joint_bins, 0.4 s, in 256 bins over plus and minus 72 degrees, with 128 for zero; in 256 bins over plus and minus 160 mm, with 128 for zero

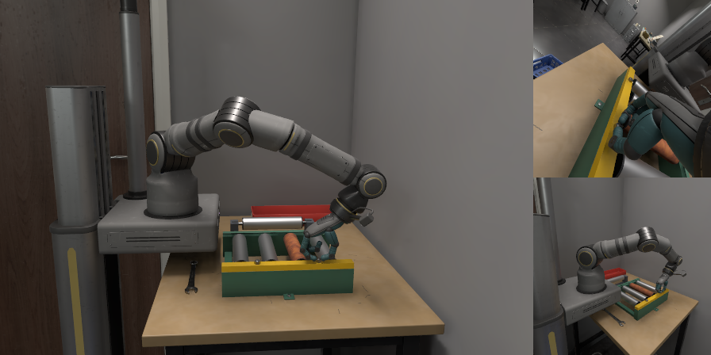R joints 54 66 49 75 137 -98 12, 406 -192 75, 0 0 -100, -98 20 0, 3, tips 15 26 90, 16 48 92, 5 37 59. Torso joints 580. Base. Camera 207 -1098 465, 9 97 -21, 100 -9 1

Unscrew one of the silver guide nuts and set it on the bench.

134 112 134 169 86 148 79 0 128 130 127 128 126 126 128 128 126 128 128 128 128
